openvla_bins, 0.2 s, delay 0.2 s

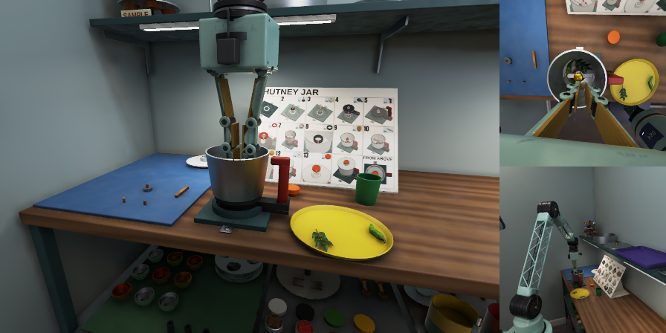R -18 -15 492, -1 95 30, 94 11 -32, 14. Camera 266, 1 -95 -30

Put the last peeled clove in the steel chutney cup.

128 128 128 128 128 128 33
